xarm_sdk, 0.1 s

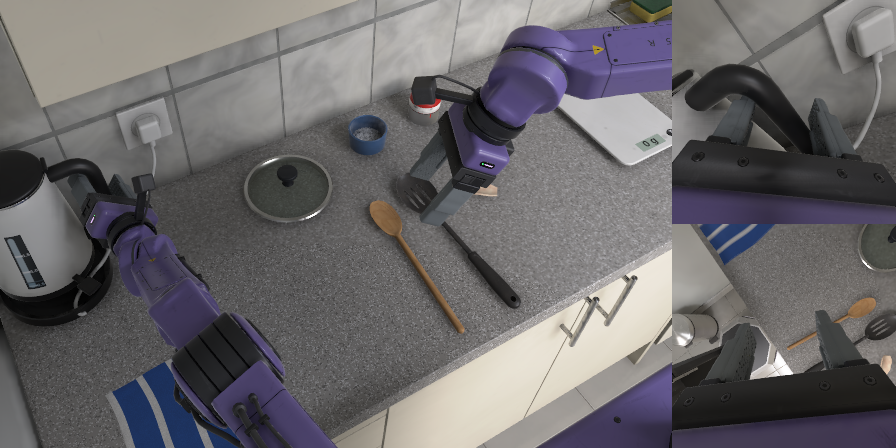R 474 -26 321, 18 40 -90, 91 -42 0, 66. L 855 323 163, 99 7 -8, 0 -76 -65, 58. Camera 31 367 992, 53 -31 -79, -50 -87 0
right.set_servo_cartesian([473.8, -26.2, 320.5, -179.7, -26.0, 65.1])
right.set_gripper_position(599)
left.set_servo_cartesian([855.2, 322.7, 162.8, -97.4, -49.1, -80.1])
left.set_gripper_position(529)

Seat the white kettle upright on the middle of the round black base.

right.set_servo_cartesian([470.8, -27.8, 321.4, -179.8, -26.2, 65.2])
left.set_servo_cartesian([849.4, 321.1, 170.3, -96.0, -45.4, -84.1])
left.set_gripper_position(484)
